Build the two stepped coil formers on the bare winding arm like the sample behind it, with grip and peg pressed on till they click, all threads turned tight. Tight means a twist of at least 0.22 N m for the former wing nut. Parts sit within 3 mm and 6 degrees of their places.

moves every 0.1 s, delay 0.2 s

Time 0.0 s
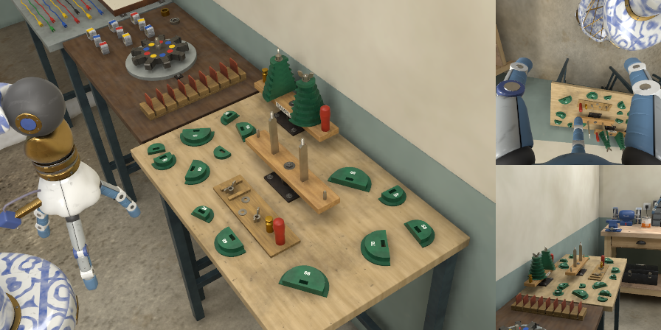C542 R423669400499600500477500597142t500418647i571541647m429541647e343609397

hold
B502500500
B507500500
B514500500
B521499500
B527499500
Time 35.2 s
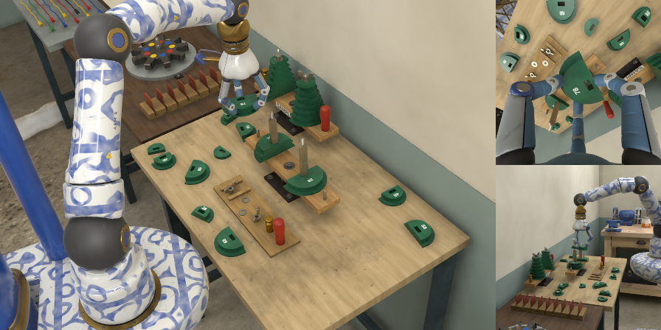C542 R479707533500600501570500572048t500468646i529517646m474515646e427626474

R548501461499490500500
R546502462500491500500
R544504464500491499500
R541506466499492499500
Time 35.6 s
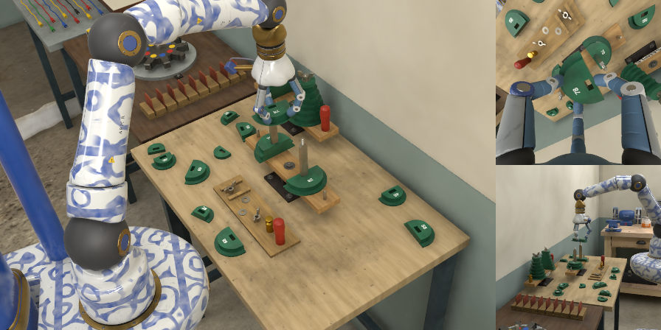C542 R499703516499600500558500581048t500468646i529517646m474515646e436624468

R530506474499494500500
R519505484500496500500
R509502493500498499500
hold
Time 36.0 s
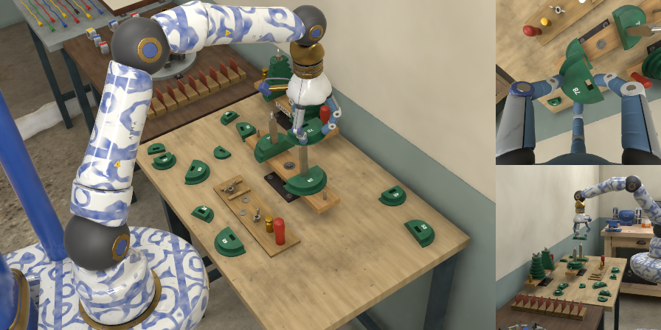C542 R516706501499600500548501588048t500468646i529517646m474515646e446626465

R500500500
hold
Ri475485488m523491490
hold
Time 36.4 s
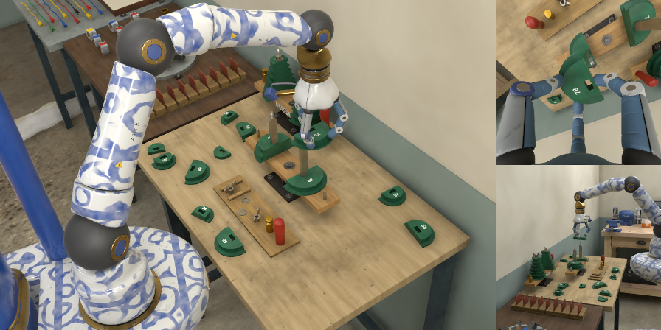C542 R517706500500600500547500588048t500468646i529517646m474515646e446626465

hold
R493501504500499501500
R486503507501499502500e493499503
R487505506501499502500i475486489
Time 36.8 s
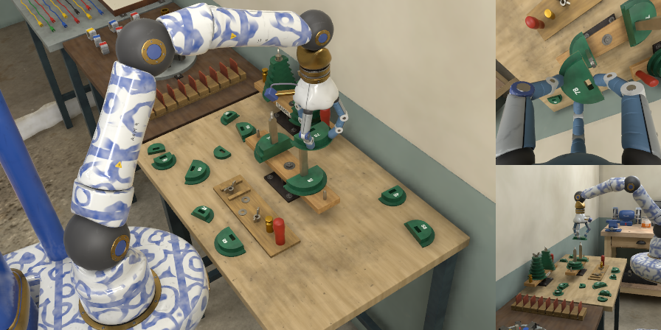C542 R517706500500600500547500588048t500468646i529517646m474515646e446626465

R493507503
R498509501
R499512500
R499521499
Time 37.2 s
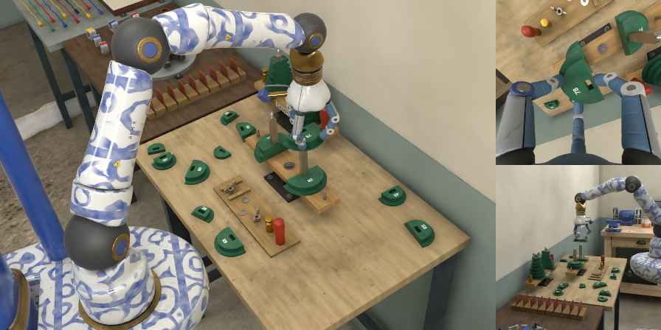C542 R512710502498600501546501589048t500468646i529517646m474515646e445626466

R500529500
R500532500
R500532500
R500532499
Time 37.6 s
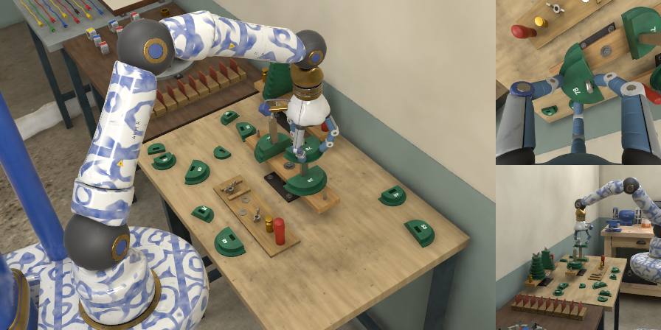C542 R512721502497600501546501589048t500468646i529517646m474515646e447628469

R500531500
R500523500
R500514500t500513496i480490493m518493494
R500506499t500505498i493496498m506498498
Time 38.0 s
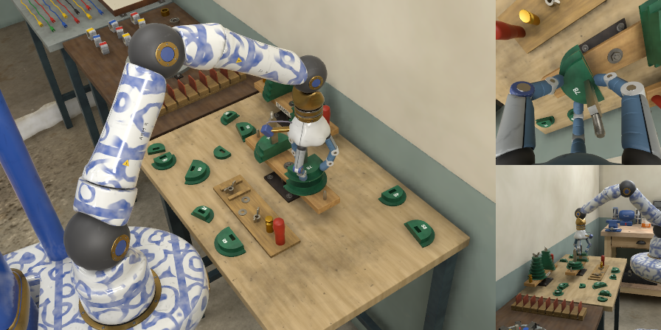C542 R512733502497600500546501589048t500468646i529517646m474515646e449632471

Rt500499500i501500500m499500500
Ri501500500m499500500
Rt500498500i501500500m499501500
Rt500498500i501501500m499501500
Rt500496500i503502500m497502500
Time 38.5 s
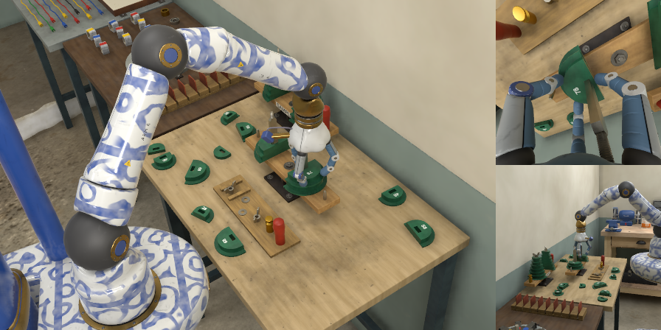C542 R512736502498600501546501589052t500466646i531518647m472516646e450633472

hold
Ri501501500m496502500
Rt500498500
Rm497501501
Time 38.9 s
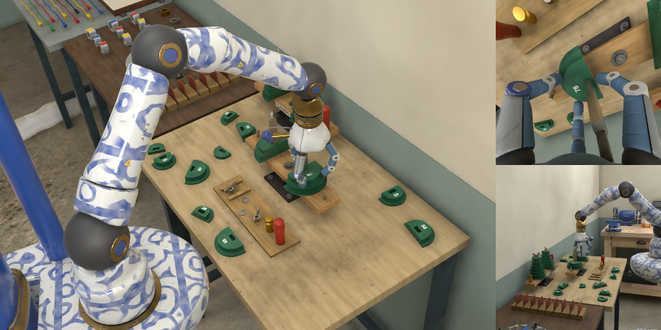C542 R512736502498600501546501589058t500463646i534520647m470518646e450633472

hold
Rt500499501m499501500
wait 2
R500490500e496498501
R500478500
R499463501
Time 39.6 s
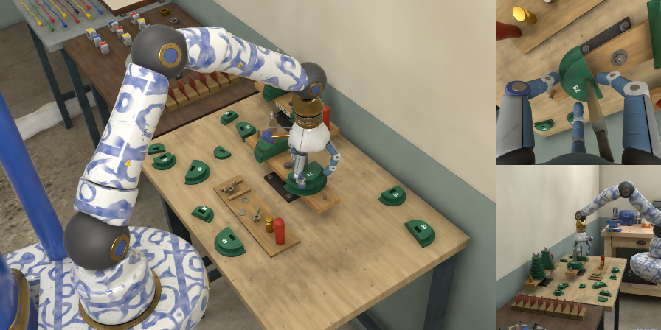C542 R512734502497600501546501589063t500460647i534520647m466520646e449632472

R500451500
R500444500
R498445499499502500500
R488464492499512500500
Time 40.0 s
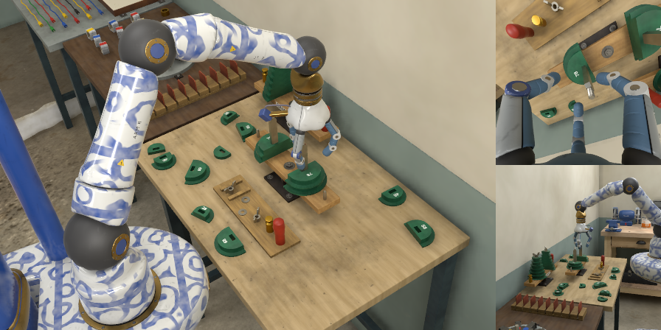C542 R512718502498600501546500589063t500460647i534520647m466520646e446628469

R476488484499523500500t500501500
R467512478499531500500e473485487
R464528476499535500500e474487489
R463535476499536500500e478489489
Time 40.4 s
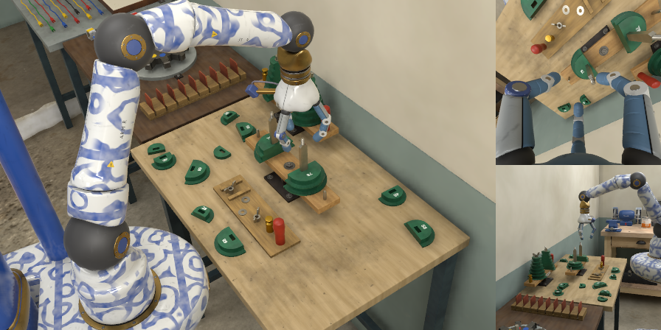C542 R505706498498600500565501576063t500461647i534520647m466520646e439621462

R463535475499536500500e481491489
R463534475500535500500e483494490
R464534476500535500500
R464535476499535500500
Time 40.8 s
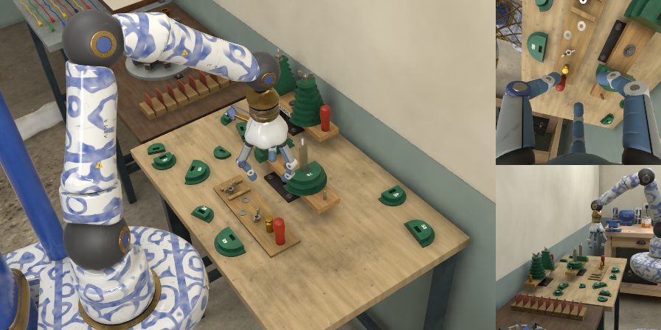C542 R488722487499600500595501531062t500461647i534520647m466520646e429616457

R464535476499535500500
R465532477500534500500
R469528479500530500500
R478521484500522500500
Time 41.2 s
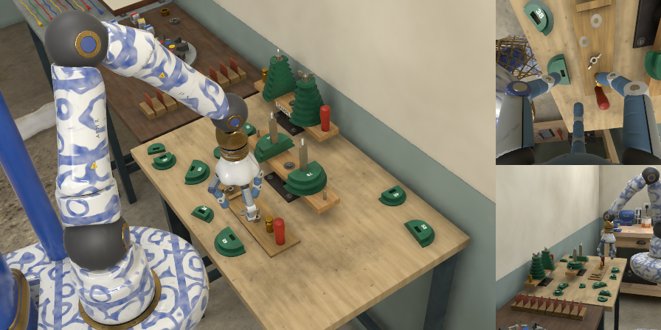C542 R472737478500600500598500479062t500461647i534520647m466520646e423615455

R486514490500514500500
R493507495500507500500
hold
hold
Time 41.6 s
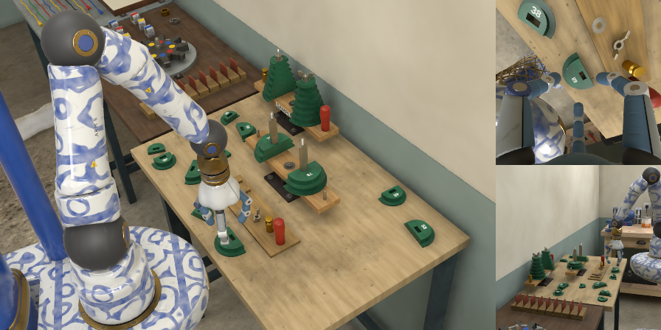C542 R463745472500600500587500451062t500461647i534520647m466520646e421615456

hold
hold
R499507500
R499514499500499500500
R500519499
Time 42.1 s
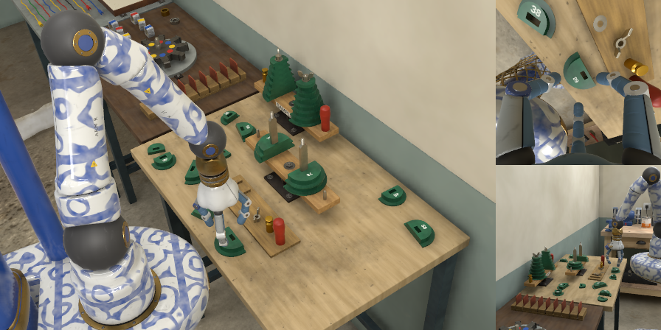C542 R463746472500600500587500451062t500461647i534520647m466520646e421615457

R500521500t500504500i498498500m502499500
R500516500t500506500i496497500m504497500
R499509499t500506500i496497500
R499504499t500506500i496497500m504498500
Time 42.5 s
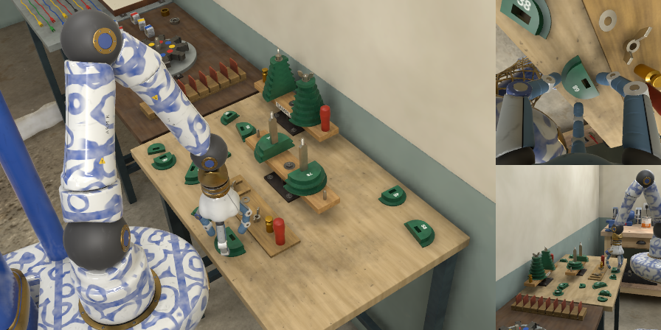C542 R463754472500600500587500451060t500463647i533519647m467519646e426619463

R500501500t500506500i496497500m504498500
Rt500506500i496498500m504498500
Rt500503500i495498500m504498500
Rt500502499i498499499m501499500
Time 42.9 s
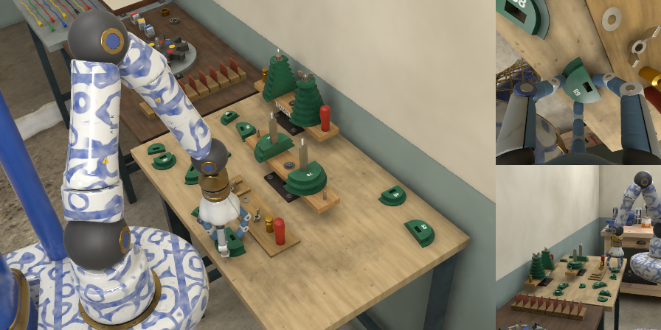C542 R463756472500600500587500452048t500470647i528516647m472517646e428620464

Rt500509497i489493496m510494497
R500498500t500517493i480488491m519489492
R501490501500499500500t500521491i475485488m525486488e490497497
R504480502500496500500
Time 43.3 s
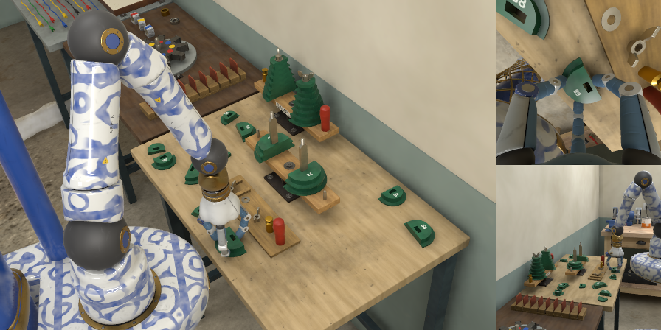C542 R463756472500600500587500451045t500472647i527516647m473516647e428620464

R513470508500488500500i475485488m523487489
R524464514500480500500i475484487
R533461518499473500500m523488489
R538460521499468500500
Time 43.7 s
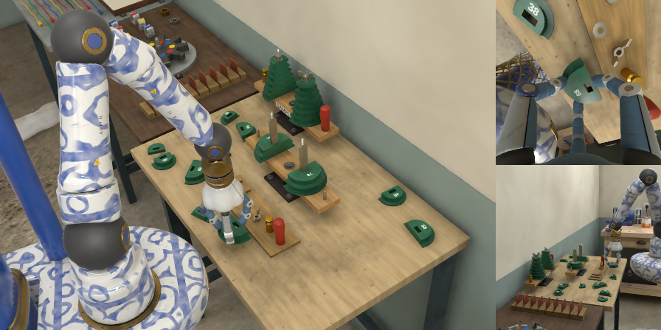C542 R467746474500600501593500463043t500474646i527516646m474515646e423617460

R540460523499466500500
R540460523500465500500
R539461523500465500500
R540461523500465500500
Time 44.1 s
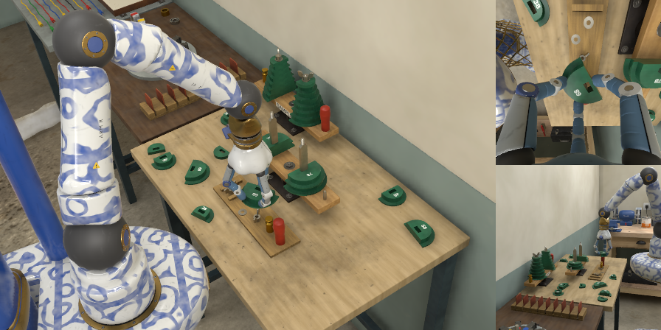C542 R483728483500600500600501510043t500474646i527516646m474515646e426615456

R540464524500465500500e517510513
R540467524500465500500e520512516
R539476523501466500500e525515517
R536486521501468500500
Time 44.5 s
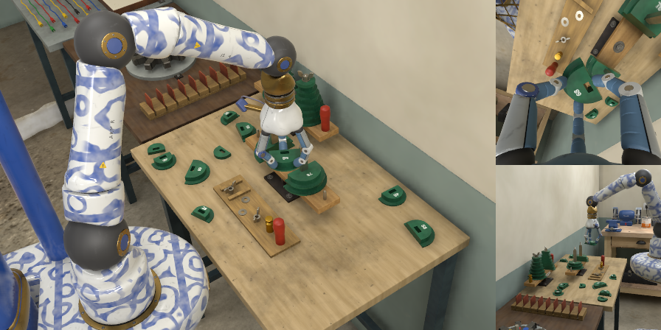C542 R501712492499600499581501558043t500474646i527516646m474515646e433617458

R528494517501475500500
R519498512501483500500
R509500506501492499500
R503500501500498499500
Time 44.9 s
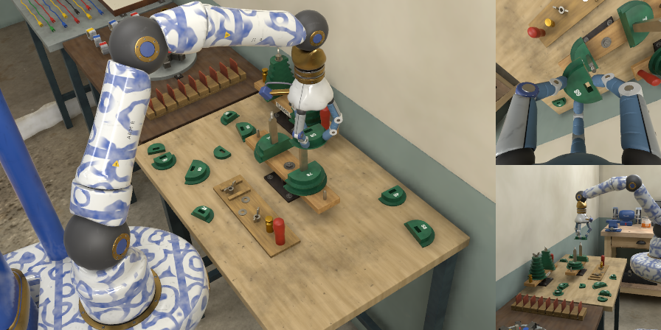C542 R515706499499600500551501586043t500474646i527516646m474515646e444624464

hold
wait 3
Rt500518492m523489489
hold
hold
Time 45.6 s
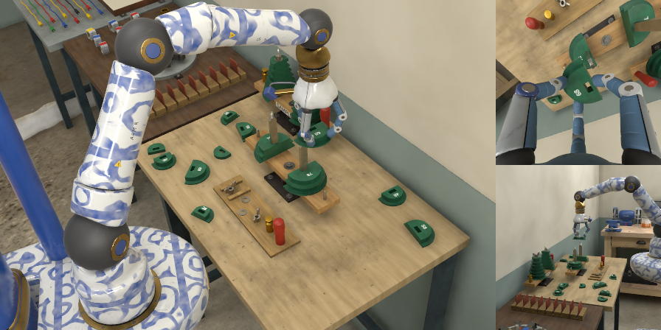C542 R517706500500600500547500588043t500474646i527516646m474515646e446625465

R492501503501500500500
R485504505
R485505504501499500500
R491506503
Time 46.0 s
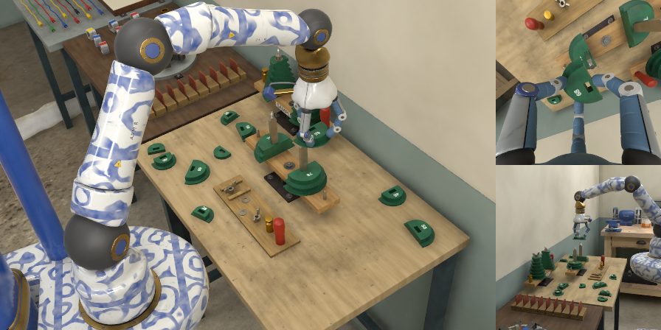C542 R516706501500600500547500588043t500474646i527515646m475515646e445625465

R496507501
R499510500
R500516500
R500524500
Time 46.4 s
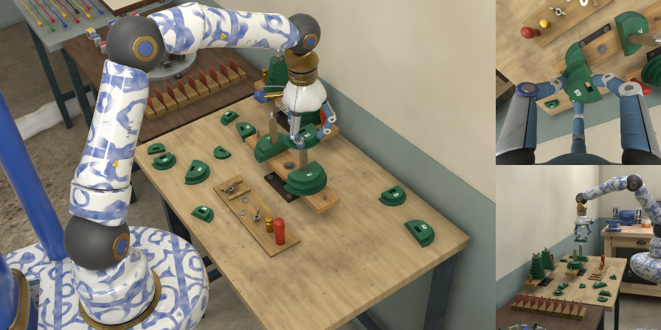C542 R511709502500600501546499589043t500474646i527515646m475515646e443624465

R500529500
R500531500
R499531500
R500529500
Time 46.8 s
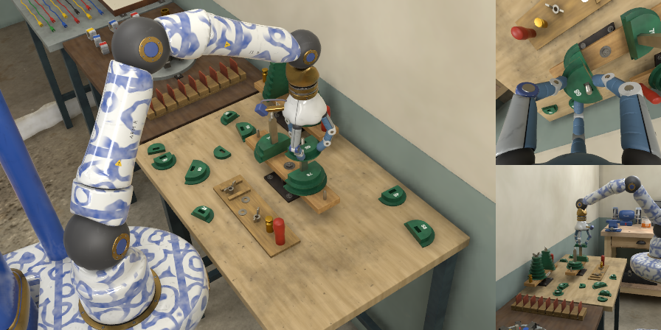C542 R511719502500600501546499589043t500473646i527515646m475515646e445626467

R500521500
R500513500t500514495i481488492m518491493e501505506
R499506499t500505499i493496498m506497498
Rt500499500i501500500m499500500
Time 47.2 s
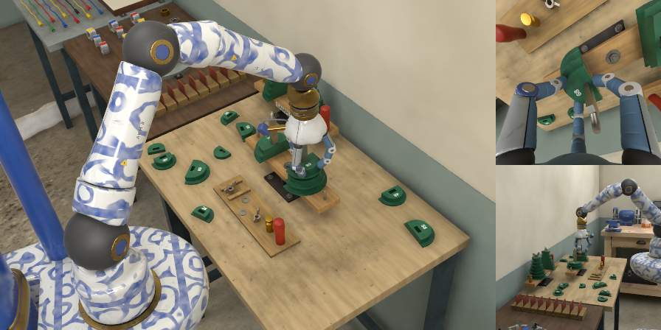C542 R511731502500600501546499589043t500474646i527515646m475515646e448630470

Rt500499500i501500500m499501500
Rt500498500i501500500m499501500
Rt500498500i501501500m499501500
Rt500493500i504502500m496503500
Rt500493500i505503500m495503500
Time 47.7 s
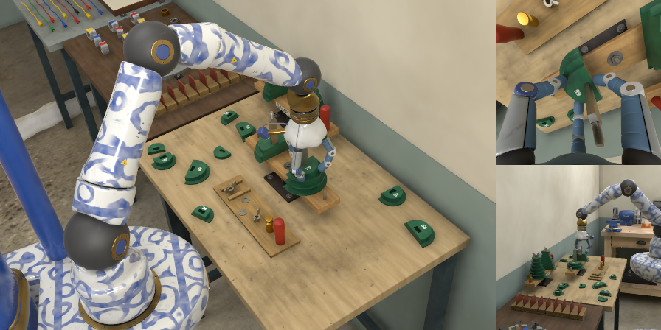C542 R511733502500600501546499589048t500471647i530517647m472517646e447630471

Ri503501500m496501500
Ri499500500m499500500
Ri499499500
hold
hold
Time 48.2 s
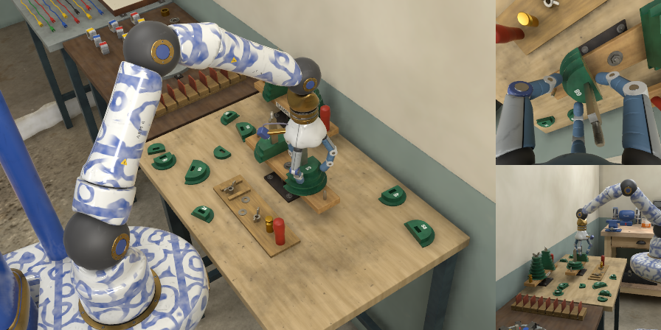C542 R511733502500600501546499589058t500464647i533519647m468519646e447630471

R500488500
R500474500
R500458500
R499445501500501501500
R495439502500503501500
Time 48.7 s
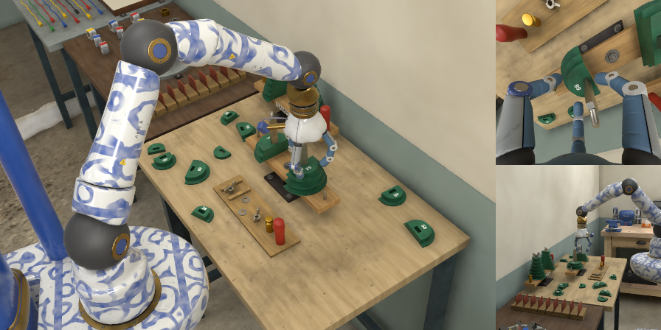C542 R511727502500600501546499589058t500464647i532518647m468519646e446628469

R488441505500507500500t500497500i501501500m498501500e484487488
R469462513499517500500
R451488520499526501500
R446513522500529501500i501501500
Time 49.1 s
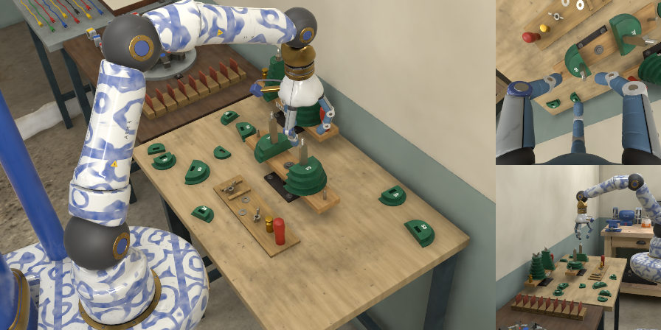C542 R509703503500600502551499586058t500463647i532518647m468519646e440622463

R449530521500529501500
R452539520500527501500
R452541520500527501500
R452541520500527500500e475509518
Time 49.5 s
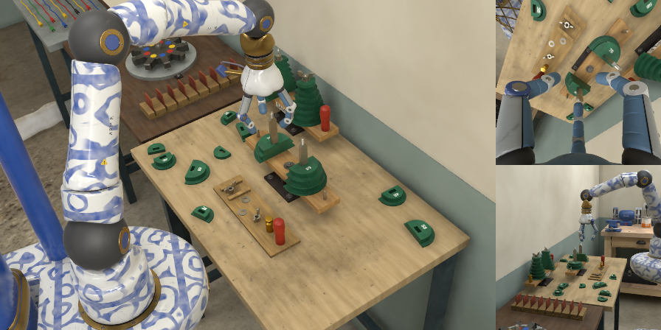C542 R488706513500600501581499559062t500461647i534519647m466520646e428619463

R452541519500526500500e473512520
R452541519500526501500
R453540519500526501500
R454539519500525500500
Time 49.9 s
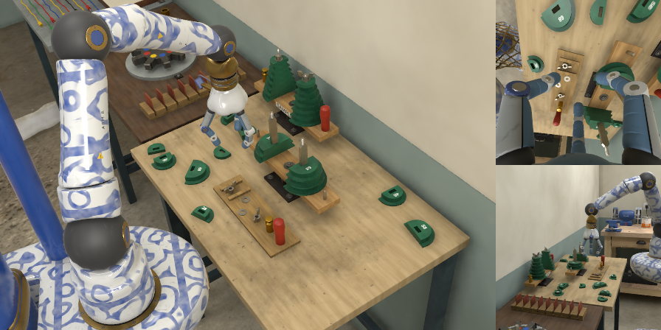C542 R465726523500600500598500518062t500461647i534520647m466520646e416624473

R457536517501523500500
R468527512501518500500
R480517508501512501500
R490508504501506501500
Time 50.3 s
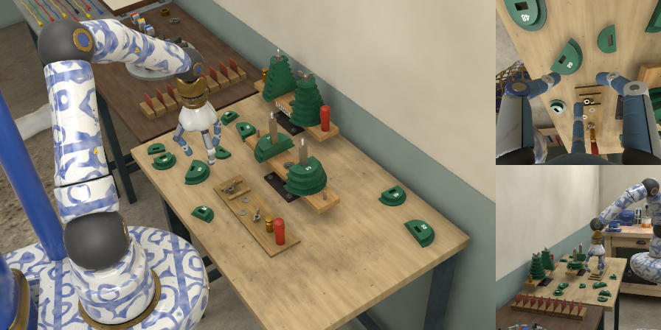C542 R448741531500600499599499486062t500461647i534520647m466520646e407631480

hold
hold
hold
hold
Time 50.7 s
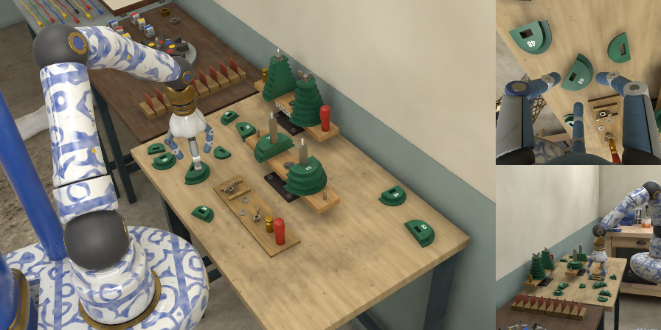C542 R443745534500600500597500474062t500461647i534520647m466520646e404633482

R501506499
R502514498500499500500
R502519498
R501520498t500503500i497498500m502499500
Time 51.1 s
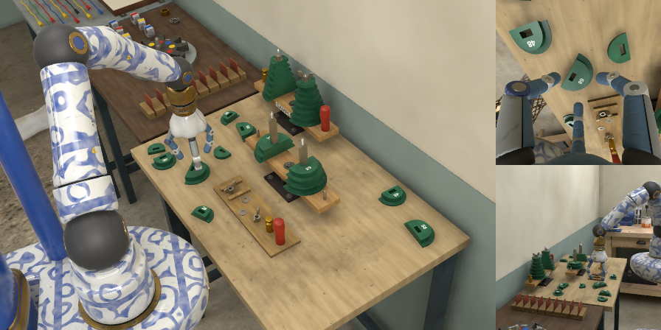C542 R443746534500600500597500474062t500461647i534520647m466520646e405634482

R500515499t500505500i495497500m504498500e498509507
R500509500t500505500
R500504500t500505500i495497500m504498500
Rt500505500i495497500m504498500
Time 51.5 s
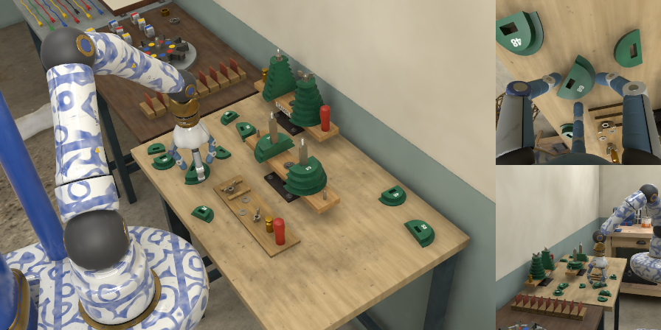C542 R443754533500600500597500475058t500463647i532518647m468519646e405638486

Rt500505500i495497500m504498500
Rt500502500i498499500m504498500
Rt500500499i500500499m504497500
Rt500508497i490494496m508495497
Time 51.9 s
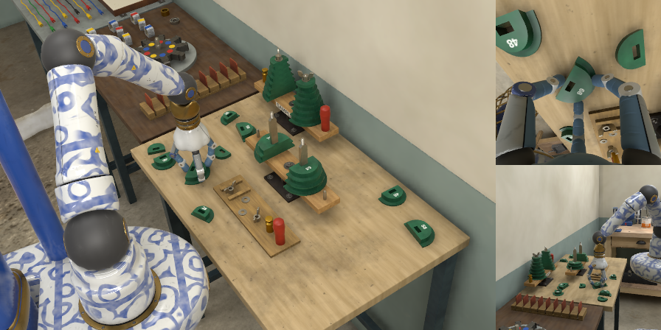C542 R443755533500600500597500475047t500469647i527516647m473516646e405638486

R500498500t500516494i481488491m516490493
R501489500500499500500t500522492i474484487m523486488
R503479501500495500500
R511471502500484500500i477485488m522487489
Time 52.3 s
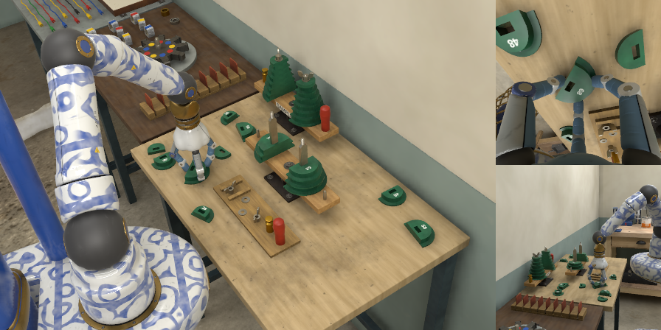C542 R443755533500600500597500475044t500470646i525515646m475515646e405638486

R519466504499473500500
R524466505499467500500i478484488
R525468505500464500500
R525470505500464500500
